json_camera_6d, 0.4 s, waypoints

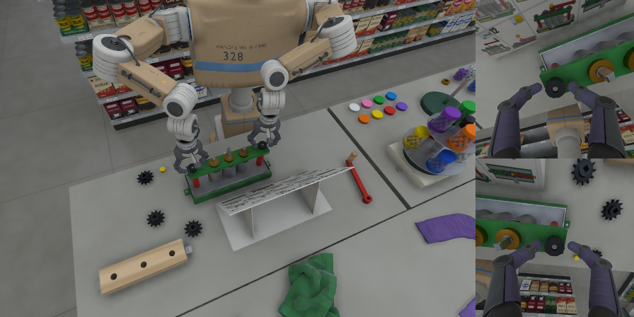R -160 31 890, -4 54 84, -89 36 -27, 42, tips 0 -30 146, 0 29 147. L 96 -53 955, -3 54 84, -100 5 -7, 42, tips 0 30 146, 0 -29 147. Base. Camera 944, 3 -54 -84
{"right": {"position": [-0.160, 0.031, 0.890], "rotation": [0.449, 0.761, -0.469, -0.893, 0.359, -0.271], "gripper": 0.042, "thumb": [0.000, -0.030, 0.146], "index": [0.000, 0.029, 0.147]}, "left": {"position": [0.096, -0.053, 0.955], "rotation": [0.084, 0.838, -0.539, -0.996, 0.053, -0.072], "gripper": 0.042, "thumb": [0.000, 0.030, 0.146], "index": [0.000, -0.029, 0.147]}, "base": [0.000, 0.000, 0.000]}

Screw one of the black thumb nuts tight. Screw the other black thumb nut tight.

{"right": {"position": [-0.160, 0.031, 0.890], "rotation": [0.449, 0.760, -0.470, -0.893, 0.359, -0.272], "gripper": 0.043, "thumb": [0.000, -0.030, 0.146], "index": [0.000, 0.030, 0.147]}, "left": {"position": [0.096, -0.053, 0.955], "rotation": [0.518, 0.728, -0.449, -0.855, 0.422, -0.302], "gripper": 0.042, "thumb": [0.000, 0.030, 0.147], "index": [0.000, -0.029, 0.147]}, "base": [0.000, 0.000, 0.000]}
